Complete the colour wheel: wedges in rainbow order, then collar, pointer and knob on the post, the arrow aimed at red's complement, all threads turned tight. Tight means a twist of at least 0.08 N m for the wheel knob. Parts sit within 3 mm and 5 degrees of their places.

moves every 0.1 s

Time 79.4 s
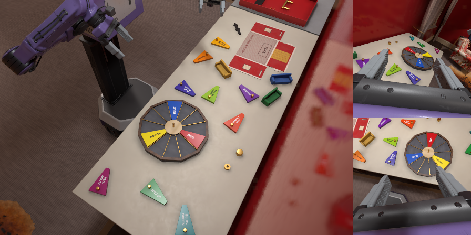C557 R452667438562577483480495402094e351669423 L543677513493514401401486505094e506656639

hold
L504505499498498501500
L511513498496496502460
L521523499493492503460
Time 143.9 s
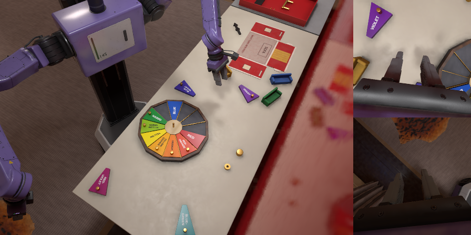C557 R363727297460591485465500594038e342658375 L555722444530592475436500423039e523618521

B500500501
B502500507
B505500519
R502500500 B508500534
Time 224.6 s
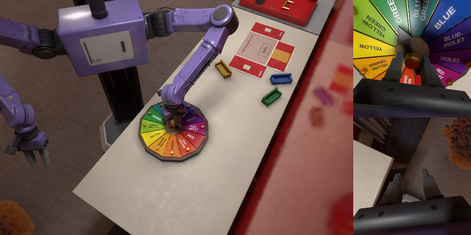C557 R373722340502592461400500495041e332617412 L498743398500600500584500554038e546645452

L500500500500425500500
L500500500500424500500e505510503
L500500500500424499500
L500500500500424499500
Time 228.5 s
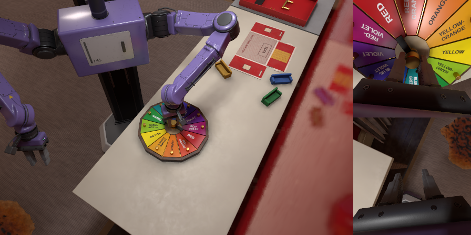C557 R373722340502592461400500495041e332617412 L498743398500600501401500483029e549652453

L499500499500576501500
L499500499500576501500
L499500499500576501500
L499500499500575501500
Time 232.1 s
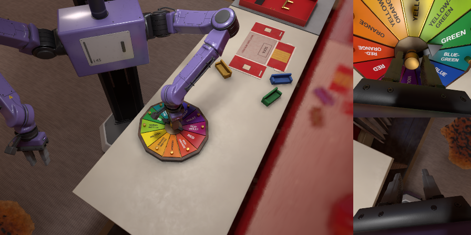C557 R373722340502592461400500495041e332617412 L498743398500600501453500588038e548648452

L500499500500425500500e505511504
L500500500500424500500
L500500500500424499500
L500500500500424499500
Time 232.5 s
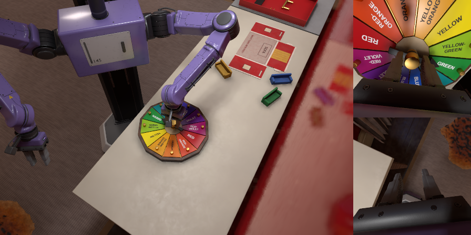C557 R373722340502592461400500495041e332617413 L498743398500600501404500527038e549651453

L500500500500424499500
L500500500500425499500
L500500500500425499500
L500500501500425500500
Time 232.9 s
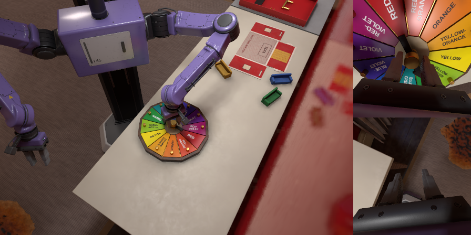C557 R373722340502592461400500495041e332617413 L498743398500600501409500459038e550654454

L500500500500424500500
L500500500500426500500
L500500500500433499500
L500500500500444499500
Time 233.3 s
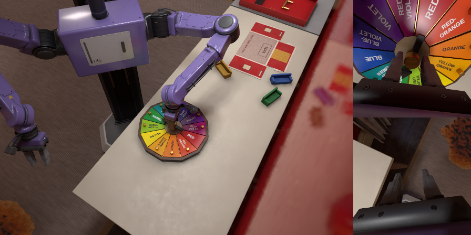C557 R373722340502592461400500495041e332617413 L498743398500600501472500404038e551656455

L500500500500463499500
L500500500500479500500
L500500500500492500500
L500500500500498500462
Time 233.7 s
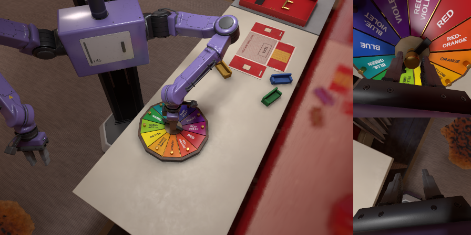C557 R373722340502592461400500495041e332617413 L498743398500600501497501400038e551657455

L500500500500500500500
hold
hold
L500500500500502500500
L500500500500514500500
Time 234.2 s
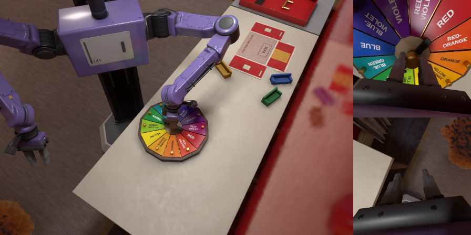C557 R373722340502592461400500495041e332617413 L498743398500600501496501400029e551657455

L500500500500529500500
L500500500500548500500
L500500500500562501500
L500500500500571501500
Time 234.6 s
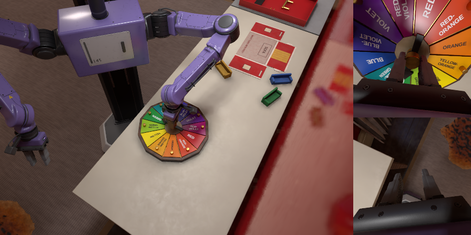C557 R373722340502592461400500495041e332617413 L498743398500600501450501414029e551656454

L500500500500576501500
L500500500500577501500
L500500499500578501500
L499500499500578501500
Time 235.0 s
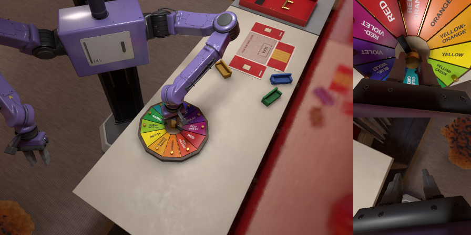C557 R373722340502592461400500495041e332617413 L498743398500600501403501478029e550653454

L499500499500578501500
L499500499500578501500
L499500499500578501500
L499500499500578501500
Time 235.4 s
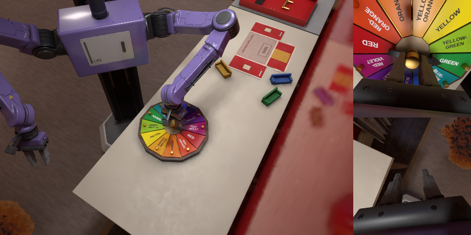C557 R373722340502592461400500495041e332617413 L498743398501600500417501556029e548650453

L499500499501578501500
L499500500501578501500
L499500500501576501500
L499500500501569501500
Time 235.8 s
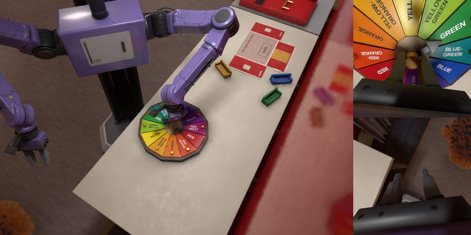C557 R373722340502592461400500495041e332617413 L498743398501600500475501597029e547648452

L498500500501558501500
L498500500501539501500
hold
hold
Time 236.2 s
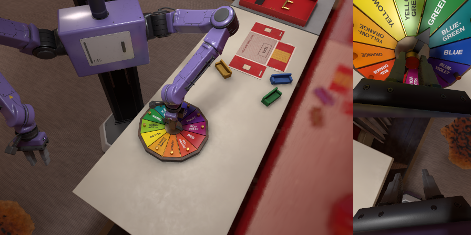C557 R373722340502592461400500495041e332617413 L498743398500600500527500596029e547646452

hold
hold
hold
L499500500501508500500
L499500500501518500500
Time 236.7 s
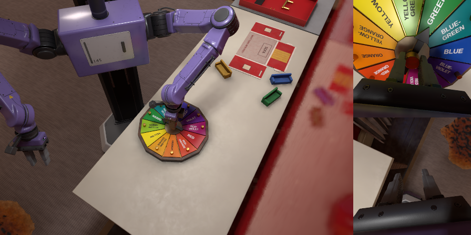C557 R373722340502592461400500495041e332617413 L498743398500600500528500596029e547646452

L499500500501531500500
L499500500501540500500
L499500500501546500500
L499500500501548500500
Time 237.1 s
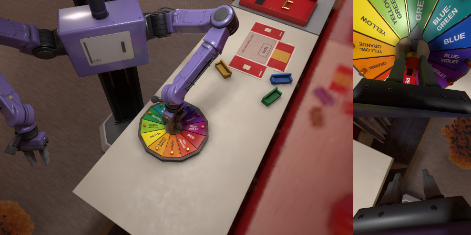C557 R373722340502592461400500495041e332617413 L498743398500600500561500579029e546645452

L499500501501544500500
L499500501501537500500
L499500501501525500500
hold
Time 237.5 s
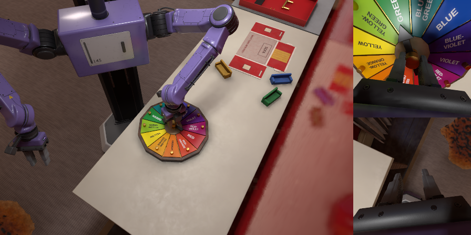C557 R373722340502592461400500495041e332617413 L498743398500600500588500547029e546644451

hold
hold
hold
hold
L499500500500501500516
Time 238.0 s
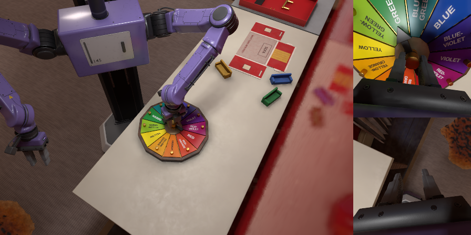C557 R373722340502592461400500495041e332617413 L498743398500600500590500544029e545644451

hold
hold
hold
L500493500
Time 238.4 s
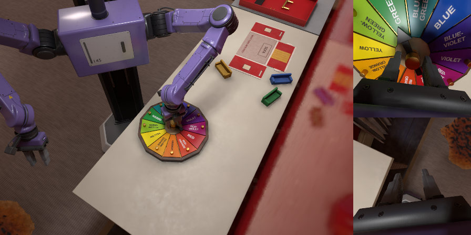C557 R373722340502592461400500495041e332617413 L498743398500600500590500543045e545644451

L500482500
L500465501
L500450503
L498442513
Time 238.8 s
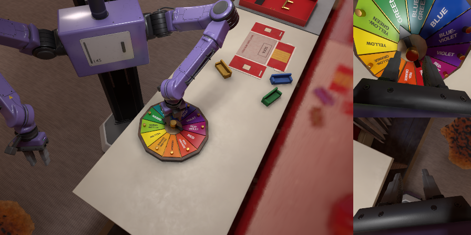C557 R373722340502592461400500495041e332617413 L498733398500600500590500543045e546641455

L496443529
L494452546
L493461558e515504554
L493471558e516512551
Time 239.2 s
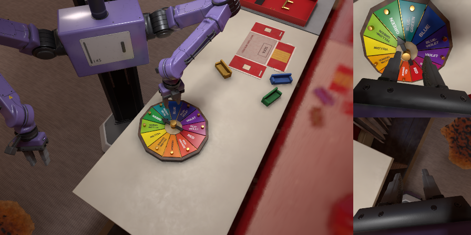C557 R373722340502592461400500495041e332617413 L496718411500600500590500543045e549638469

L494479547
L496488530
L498494515
hold
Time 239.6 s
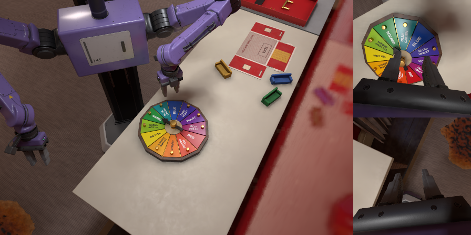C557 R373722340502592461400500495041e332617412 L495713420500600500590500543045e552641480

hold
hold
L500500501
hold
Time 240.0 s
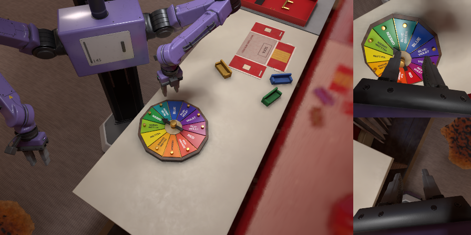C557 R373722340502592461400500495041e332617412 L495713421500600500590500543045e552641480

hold
hold
hold
hold
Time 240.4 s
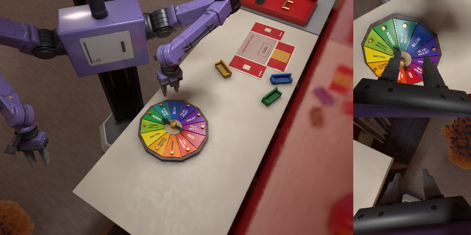C557 R373722340502592461400500495041e332617412 L495713421500600500590500543045e552641480

done
